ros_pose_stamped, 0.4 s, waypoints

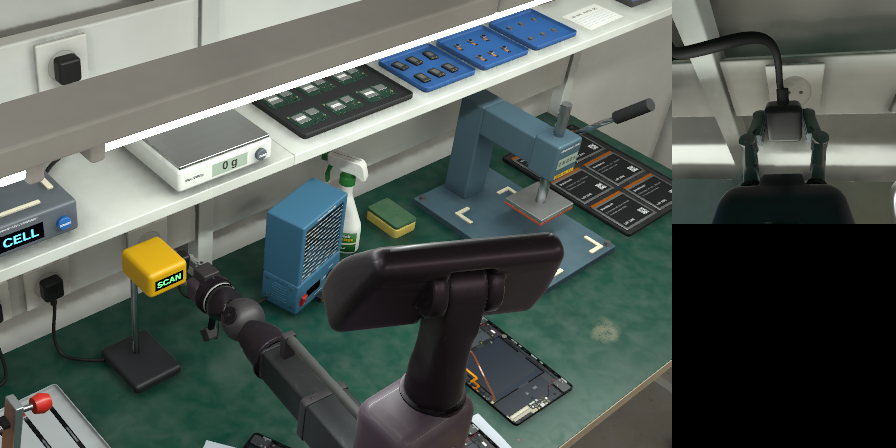R 133 881 146, 4 100 -9, -100 4 0, 35. Camera -630 -229 1260, 58 56 -60, 74 -66 10
pose: {position: {x: 0.1332, y: 0.8808, z: 0.1463}, orientation: {x: -0.511, y: 0.531, z: 0.468, w: 0.488}}
gripper: {position: 0.0351}

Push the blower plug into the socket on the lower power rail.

pose: {position: {x: 0.1336, y: 0.8808, z: 0.1751}, orientation: {x: -0.511, y: 0.531, z: 0.468, w: 0.487}}
gripper: {position: 0.0000}
